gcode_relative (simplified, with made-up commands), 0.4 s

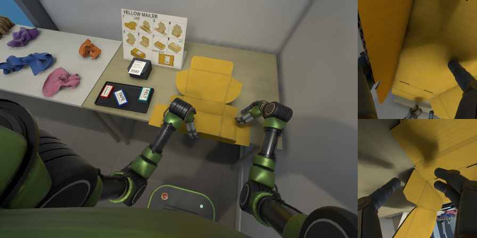R 605 -206 49, 9 50 -86, -93 36 11, 55, tips 0 -37 145, 12 36 147, -12 35 146. L 488 31 31, -9 -35 -93, 95 24 -18, 102, tips 0 61 146, 12 -58 146, -12 -58 147. Base. Camera 94 14 806, 47 12 -87, 24 -97 0

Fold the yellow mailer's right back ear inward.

T1 G91 G1 X-10.7 Y37.1 Z4.0 A-0.1 B-0.2 C0.1 S54.9
T2 G91 G1 X0.3 Y-0.3 Z-0.2 A0.0 B0.0 C0.0 S104.4
T2 M100 (thumb) 0.0 -1.1 0.6
